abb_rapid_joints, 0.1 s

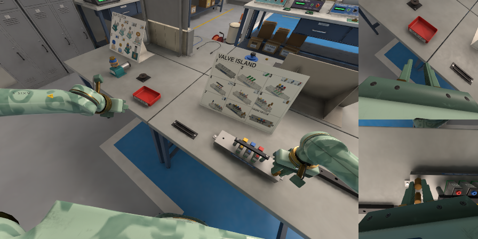R joints 15 58 -27 116 90 -110 87, 359 -348 58, 0 0 -100, 27 96 0, 18. L joints 99 69 -117 123 52 -62 -86, 502 320 176, 64 1 -77, 0 -100 0, 30. Torso joints 352. Base. Camera 136 11 602, 61 9 -78, 15 -99 0
T_ROB_R: MoveAbsJ [15.1,58.0,-27.4,116.1,89.8,-109.9,87.3], vmax, fine, tool0;
T_ROB_R: g_MoveTo 18.0;
T_ROB_L: MoveAbsJ [99.3,69.0,-117.2,122.9,51.7,-61.8,-85.7], vmax, fine, tool0;
T_ROB_L: g_MoveTo 30.4;
Set_torso [351.7];
Set_base [0.0,0.0,0.0];

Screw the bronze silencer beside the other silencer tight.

T_ROB_R: MoveAbsJ [15.4,58.5,-28.2,116.2,89.8,-109.4,109.9], vmax, fine, tool0;
T_ROB_R: g_MoveTo 0.0;
T_ROB_L: MoveAbsJ [99.3,69.0,-117.2,123.0,51.7,-61.9,-85.7], vmax, fine, tool0;
